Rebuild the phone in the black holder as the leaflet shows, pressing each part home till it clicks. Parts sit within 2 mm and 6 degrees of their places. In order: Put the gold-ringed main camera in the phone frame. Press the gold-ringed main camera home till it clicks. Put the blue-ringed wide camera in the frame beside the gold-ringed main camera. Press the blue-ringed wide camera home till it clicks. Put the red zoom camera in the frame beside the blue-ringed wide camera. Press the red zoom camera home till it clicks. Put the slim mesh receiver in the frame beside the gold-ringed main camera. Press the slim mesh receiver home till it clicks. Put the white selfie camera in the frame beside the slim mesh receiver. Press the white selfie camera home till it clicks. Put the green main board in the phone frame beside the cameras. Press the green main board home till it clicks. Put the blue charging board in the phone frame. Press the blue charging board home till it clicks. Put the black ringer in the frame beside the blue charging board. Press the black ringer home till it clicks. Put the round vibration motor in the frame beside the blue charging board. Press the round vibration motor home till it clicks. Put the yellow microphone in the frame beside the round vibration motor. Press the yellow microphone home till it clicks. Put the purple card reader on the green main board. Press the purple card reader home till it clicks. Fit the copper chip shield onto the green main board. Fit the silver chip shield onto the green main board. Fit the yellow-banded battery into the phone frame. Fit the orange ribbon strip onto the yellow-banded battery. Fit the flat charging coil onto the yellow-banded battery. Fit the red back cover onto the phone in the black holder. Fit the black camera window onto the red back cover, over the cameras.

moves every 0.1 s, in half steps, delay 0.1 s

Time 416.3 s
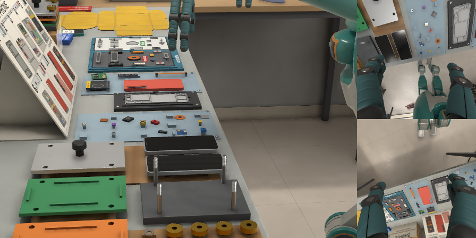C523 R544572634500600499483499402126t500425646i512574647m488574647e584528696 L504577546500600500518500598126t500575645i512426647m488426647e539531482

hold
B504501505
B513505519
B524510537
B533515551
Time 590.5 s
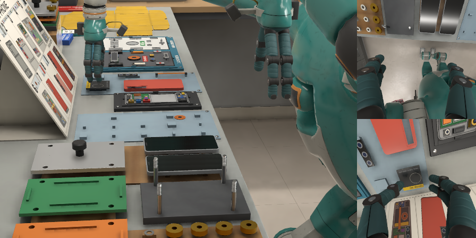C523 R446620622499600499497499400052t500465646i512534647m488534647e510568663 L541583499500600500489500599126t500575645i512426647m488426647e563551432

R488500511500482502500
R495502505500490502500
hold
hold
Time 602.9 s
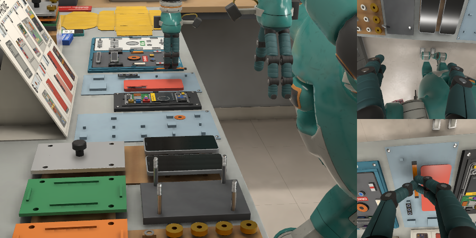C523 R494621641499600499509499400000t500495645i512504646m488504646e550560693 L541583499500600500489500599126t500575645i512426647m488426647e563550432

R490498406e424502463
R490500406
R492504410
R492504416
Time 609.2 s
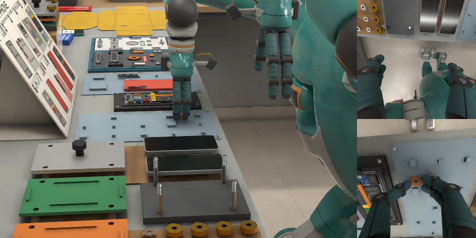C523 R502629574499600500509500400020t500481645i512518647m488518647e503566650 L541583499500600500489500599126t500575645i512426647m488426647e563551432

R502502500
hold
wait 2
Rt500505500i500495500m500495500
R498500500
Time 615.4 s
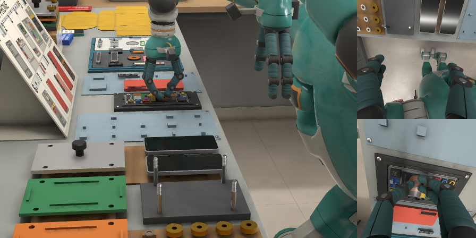C523 R491625598499600500406499465005t500487646i512510647m488509647e515562669 L541583499500600500489500599126t500575645i512426647m488426647e563551432

R502526500t500473500i500526500m500529500
R502526500t500468501i500533501
Rt500464501i500535501m500535501
Rt500466500i500533499m500533499
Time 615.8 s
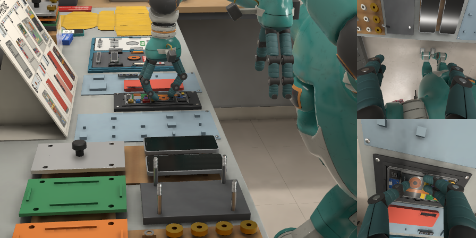C523 R491626597498600499406498465034t500474644i512526646m488525646e515563669 L541583499500600500489500599126t500575645i512426647m488426647e563551432

Rt500469499i500529498
Rt500487500m500520499
Rt500493501i500524500m500520500
Ri500526500m500521500
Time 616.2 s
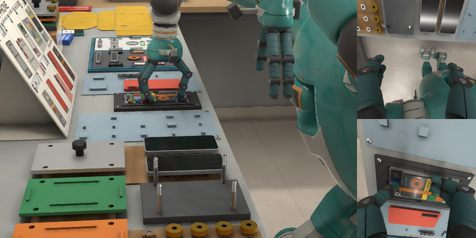C523 R492627598499600499406499465064t500456644i512537644m488537644e515563669 L541583499500600500489500599126t500575645i512426647m488426647e563551432

Ri500527500m500522501
Rt500491501i500528500m500523501
R492520502i500529500m500523501
Rt500489501i500529500m500524501
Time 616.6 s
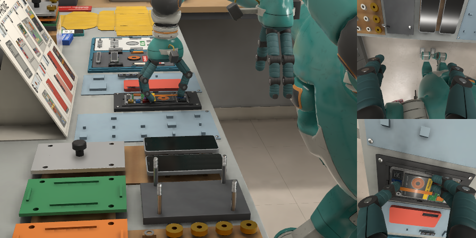C523 R492626598499600499406499465064t500458645i512539645m488539645e515563669 L541583499500600500489500599126t500575645i512426647m488426647e563551432

Rt500488501i500530499m500525500
Rt500487501i500531499m500525500
Rt500486500i500532498m500526499
Rt500485500i500533498m500527499
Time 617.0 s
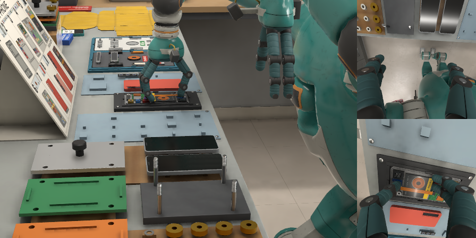C523 R492626598498600499406498465064t500459646i512539646m488540646e516563670 L541583499500600500489500599126t500575645i512426647m488426647e563551432

Ri500534497m500528498
Rt500484500m500529498
Rt500483499i500535496
Rt500482499m500530497
Rt500481499i500536495m500531497
Rt500480499i500537495
Rm500532497
Rt500479498i500538494m500533496
Rm500534496
Ri500539494
R487520499501500496500t500478498m500535495
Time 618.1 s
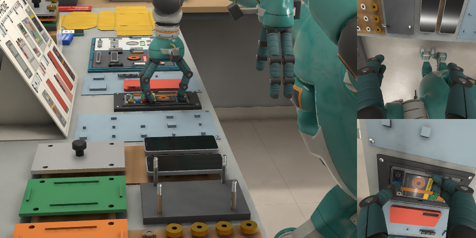C523 R492626598498600499406498465064t500459645i512540646m488540647e516563670 L541583499500600500489500599126t500575645i512426647m488426647e563551432

R485518499i500540493m500536495
R485514499t500477498i500541493
R487508499m500537494
R485504499i500542492m500538494
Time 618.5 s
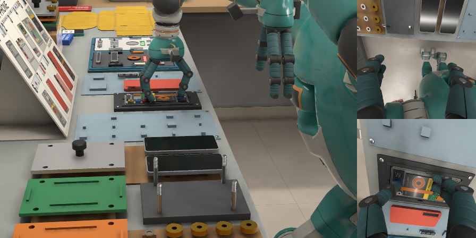C523 R492626598498600499406498465064t500459645i512540647m488540647e516563670 L541583499500600500489500599126t500575645i512426647m488426647e563551432

R485500499t500477498
R481496496t500506501m500527494
R480492494t500515502m500518495
R495486503500492498500t500516502i500494501m500481503
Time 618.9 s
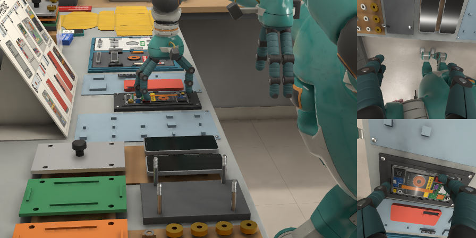C523 R491625598499600499406499465113t500438644i512566644m488572643e516562670 L541583499500600500489500599126t500575645i512426647m488426647e563551432

R498476517500482500500i500471506m500471505
R493478532500464500500t500504500i500468506m500472504
R484488549500442500500t500502500
R480496560500430500500t500502500i500490501
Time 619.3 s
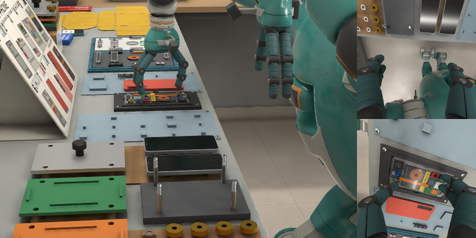C523 R490621602499600499413499451081t500454645i512554646m488551646e518562672 L541583499500600500489500599126t500575645i512426647m488426647e563551432

R481498562502426500500
R481500562502426500500t500501500i500498500e533498530
R478502560500426500500t500499500e532496526
R480502558500428500500
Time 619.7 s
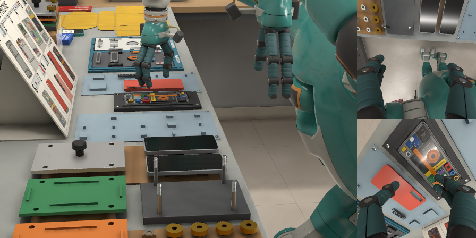C523 R485620615500600499451499413072t500455646i512545647m488545647e525562679 L541583499500600500489500599126t500575645i512426647m488426647e563551432

R483504553500436500500
R485502542500448502500
R490502529500462502500
R494502518500476500500
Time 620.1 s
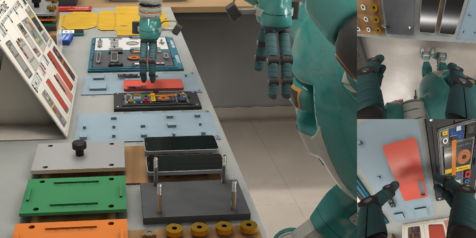C523 R481621626499600499496499400073t500455646i512544647m488545647e531563684 L541583499500600500489500599126t500575645i512426647m488426647e563551432

R498504509502486500500
R499504504
R500504502500498500500
hold
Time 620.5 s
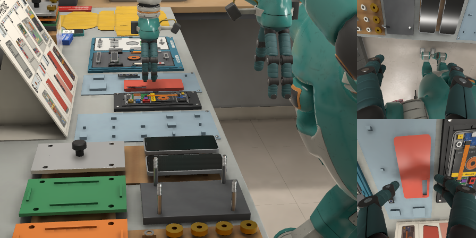C523 R480621629499600499509499400073t500455646i512544647m488545647e532563684 L541583499500600500489500599126t500575645i512426647m488426647e563551432

hold
hold
R512512499
R523524501
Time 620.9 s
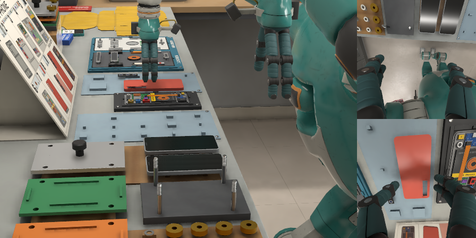C523 R481622629499600499509499400073t500455646i512544647m488545647e532563685 L541583499500600500489500599126t500575645i512426647m488426647e563551432

R517524502
R504518501
R500514500
R500510498
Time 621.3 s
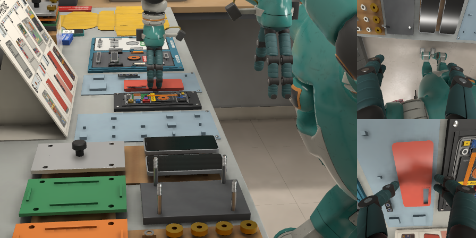C523 R483627629499600499509499400073t500455646i512544647m488545647e534564686 L541583499500600500489500599126t500575645i512426647m488426647e563551432

hold
R500502500
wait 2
Rt500504500i500496500m500496500
Rt500505500i500495500m500495500
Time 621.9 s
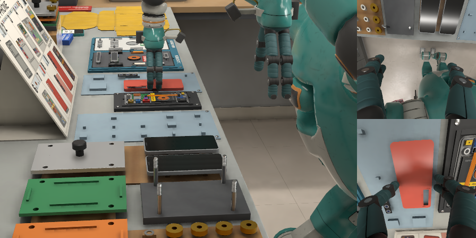C523 R483628629499600499509499400072t500455646i512544647m488544647e534564686 L541583499500600500489500599126t500575645i512426647m488426647e563551432

Ri500495500m500495500
Rt500505500i500495500m500495500
Rt500505500i500495500m500495500
Ri500495500m500495500
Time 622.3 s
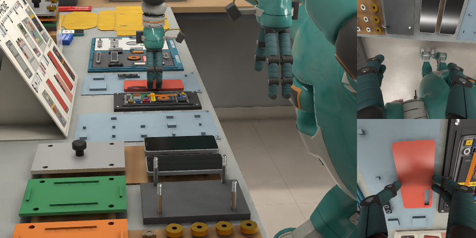C523 R483628629499600499509499400062t500460646i512539647m488539647e534564686 L541583499500600500489500599126t500575645i512426647m488426647e563551432

Rt500505500i500495500m500495500
Rt500505500i500495500m500495500
Rt500501500i500495500m500495500
Ri500495500m500495500
Ri500495500m500499500
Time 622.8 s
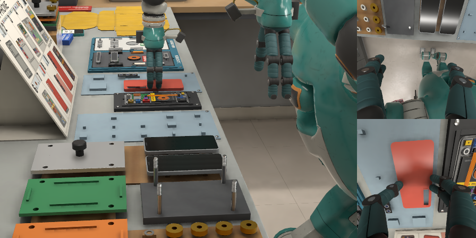C523 R483627629499600499509499400055t500462646i512534647m488534647e534564686 L541583499500600500489500599126t500575645i512426647m488426647e563551432

Rt500501500i500495500
Ri500499500m500499500
Rt500505499i500496499m500496499
Rt500509499i500493499m500493499
Rt500512498i500491498m500491498
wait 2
R500492500
R502480498
R502468481
R502466463
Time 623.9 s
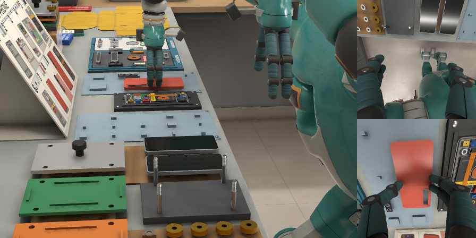C523 R484626629499600499509499400054t500462646i512534647m488534647e534564686 L541583499500600500489500599126t500575645i512426647m488426647e563551432

R505476448
R506488441e463496471
R505496438e460494466
R507500437
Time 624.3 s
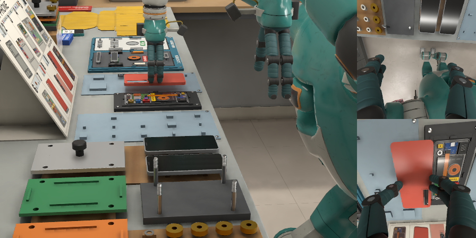C523 R485620619499600499509499400054t500462646i512534647m488534647e528563681 L541583499500600500489500599126t500575645i512426647m488426647e563551432

R507502437
R505502439
R504502452
R503504467
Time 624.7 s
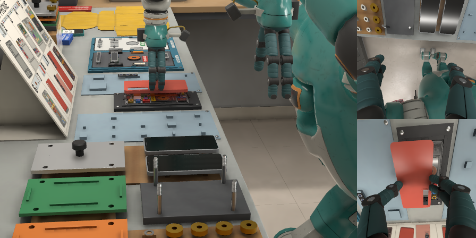C523 R486620605499600499509499400054t500462646i512534647m488534647e519563673 L541583499500600500489500599126t500575645i512426647m488426647e563551432

R502510483
R501514496
R500512500
R500508500
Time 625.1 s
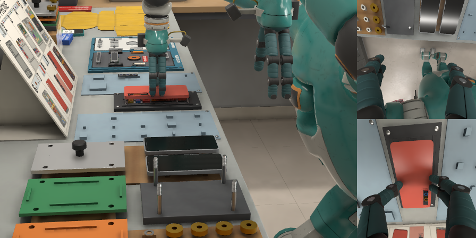C523 R487622600499600499509499400054t500462646i512534647m488534647e516564670 L541583499500600500489500599126t500575645i512426647m488426647e563551432

R500506500
R500504500500498500500
hold
hold
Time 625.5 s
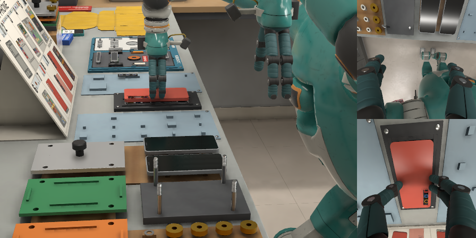C523 R487624600499600499510499400054t500462646i512534647m488534647e516565670 L541583499500600500489500599126t500575645i512426647m488426647e563551432

hold
R500500500
R500504500
R502506500
R503506497
R505506497
R507506494
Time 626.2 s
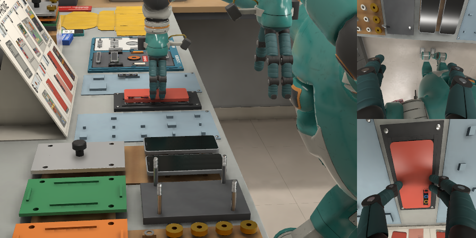C523 R487624600499600500510500401054t500462646i512534647m488534647e515565670 L541583499500600500489500599126t500575645i512426647m488426647e563551432

R507506494
R502504500
R500504502
R498510502
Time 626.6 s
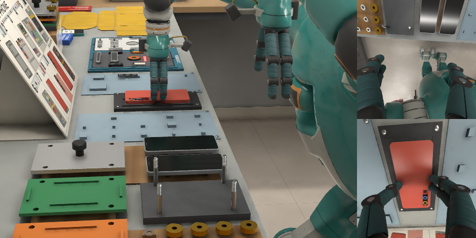C523 R487625600499600499510499401054t500462646i512533646m488533646e515565670 L541583499500600500489500599126t500575645i512426647m488426647e563551432

R498516502
R500522502
R500526502
R500526502
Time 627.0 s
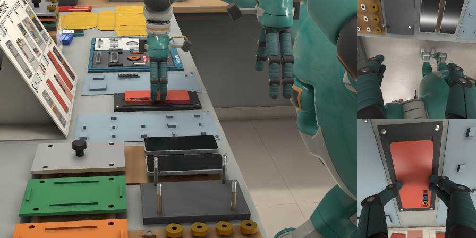C523 R487625600499600499510499401055t500461646i512533646m488533646e515565670 L541583499500600500489500599126t500575645i512426647m488426647e563551432

hold
hold
R498512502t500511499i500494500m500494500
R498502502t500506499i500500501m500500501e499494496
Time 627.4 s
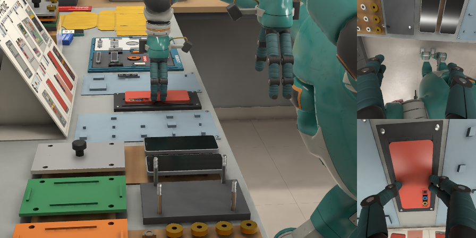C523 R487625599499600499510499401055t500461645i512533646m488533646e515566670 L541583499500600500489500599126t500575645i512426647m488426647e563551432

R500498502t500499500i500506501m500506501
R500498500t500496500i500508500m500508500
R500494500t500495500i500508500m500508500
R500486500i500505500
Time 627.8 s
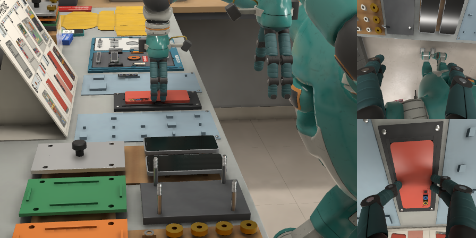C523 R487625600499600499510499401061t500460645i512538647m488538647e516565670 L541583499500600500489500599126t500575645i512426647m488426647e562551432

R500480500i500502500m500502500
R500478500
R500484500
hold
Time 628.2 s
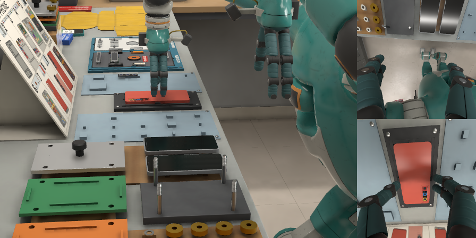C523 R487621600499600499510499401067t500457645i512541647m488541647e516563670 L541583499500600500489500599126t500575645i512426647m488426647e563551432

hold
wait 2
R494500510t500504500i500496500m500496500
R488500521t500512500i500488500m500488500
R480500539t500512500i500488500m500488500
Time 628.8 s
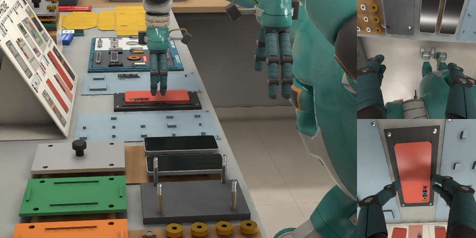C523 R487620600499600499510499401066t500458645i512541647m488541647e516563670 L541583499500600500489500599126t500575645i512426647m488426647e563551432

R471500555t500512500i500488500m500488500
R462500570t500512500i500488500m500488500
R456502581t500512500i500488500m500488500
R455500586t500512500i500488500m500488500e530496526
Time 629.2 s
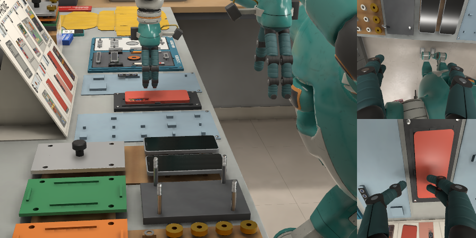C523 R481620612499600499510499401038t500472645i512527647m488527647e521564676 L541583499500600500489500599126t500575645i512426647m488426647e563551432

R455500586t500505499i500496499m500496499e527496523
R455500584t500516494i500487496m500487496e522498518
R457502583t500503499i500498499m500498499
R461500574t500514495i500489497m500489497
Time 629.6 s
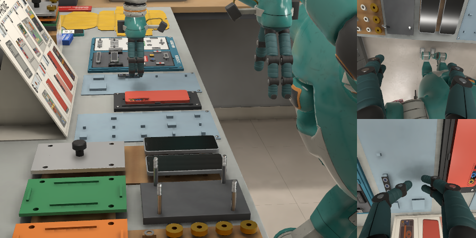C523 R470621631499600499510499401015t500484644i512516646m488516646e527564681 L541583499500600500489500599126t500575645i512426647m488426647e563551432

R465502565t500495503i500502502m500502502
R474502549t500504499i500496499m500496499
R483502532500502500500t500492503i500504502m500504502
R490502519t500495502
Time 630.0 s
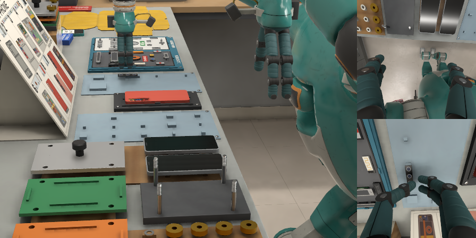C523 R463621645499600498510499401005t500489643i512511645m488511645e529565682 L541583499500600500489500599126t500575645i512426647m488426647e563551432

R496502509
R498502502
hold
hold
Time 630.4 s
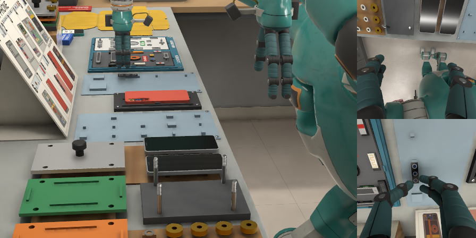C523 R461621648499600498509498400012t500485645i512514646m488514646e529565682 L541583499500600500489500599126t500575645i512426647m488426647e563551432

R513514501
R521524502
R515524503
R504518501
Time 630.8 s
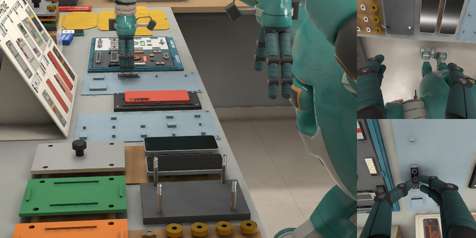C523 R464625648499600498509499400012t500485645i512514646m488514646e530565684 L541583499500600500489500599126t500575645i512426647m488426647e563551432

R500512500
R500508500
R500504500
R500502500
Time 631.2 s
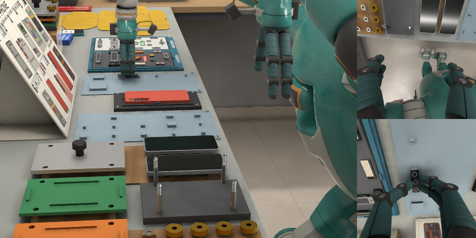C523 R464627648499600498509499400012t500485645i512514646m488514646e531566684 L541583499500600500489500599126t500575645i512426647m488426647e563551432

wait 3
Rt500504500i500496500m500496500
hold
Rt500505500m500496500
Rt500505500i500496500m500496500
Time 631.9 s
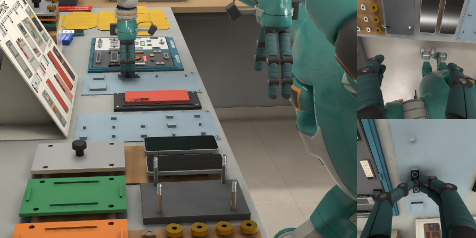C523 R464627648499600498509499400007t500487645i512512646m488512646e531566684 L541583499500600500489500599126t500575645i512426647m488426647e563551432

Ri500496500m500496500
Rt500505500i500496500m500496500
Ri500496500m500495500
Rt500502499i500498499m500498499
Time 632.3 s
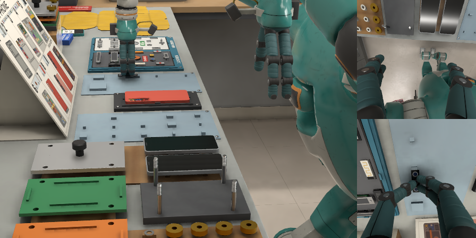C523 R464627648499600498509499400000t500491646i512508647m488508647e531566684 L541583499500600500489500599126t500575645i512426647m488426647e563551432

Rt500505497i500496498m500496498
Rt500506496m500496497
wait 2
Rm500495498
hold
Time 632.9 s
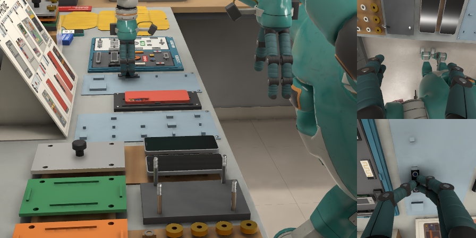C523 R464627648499600498509499400000t500491645i512509647m488509647e531566684 L541583499500600500489500599126t500575645i512426647m488426647e563551432

hold
R500492500
R501480494
R505470474
R510470453502498502500
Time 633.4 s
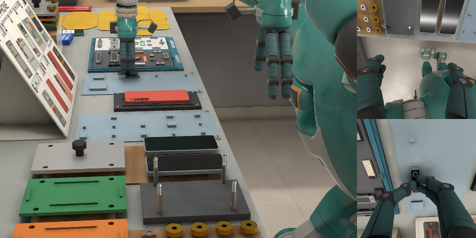C523 R464625648499600498509499400000t500491645i512509647m488509647e531566684 L541583499500600500489500599126t500575645i512426647m488426647e563551432

R514478433
R515488421500500500500e475492479
R518496414e470492474
R518498414
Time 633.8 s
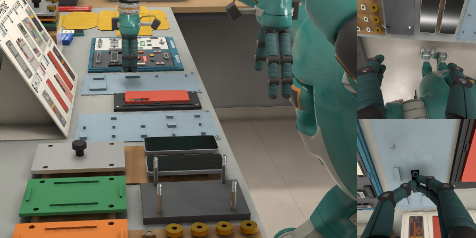C523 R467620634499600499510500400000t500491645i512509647m488509647e527564681 L541583499500600500489500599126t500575645i512426647m488426647e563551432

R518500414
R518500414
R518502414
R516502417e461498455
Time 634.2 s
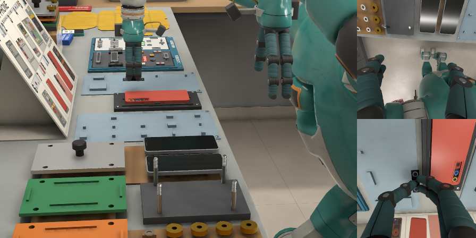C523 R471620615499600500510500400000t500491645i512509647m488509647e519564674 L541583499500600500489500599126t500575645i512426647m488426647e563551432

R515502421e466494456
R515502429
R511504448
R507506466
